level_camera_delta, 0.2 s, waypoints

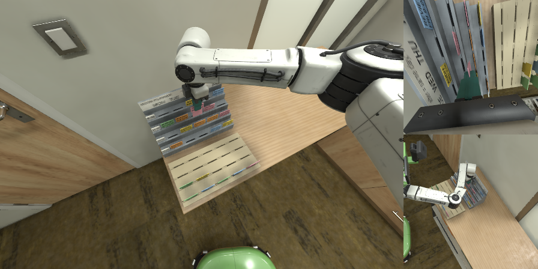R -19 427 355, 0 100 -1, 44 -1 -90, 1. Base. Head -4 62. Camera 595, 0 88 47, 100 0 0

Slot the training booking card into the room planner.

R492512522501500500499 B500500500 E500500
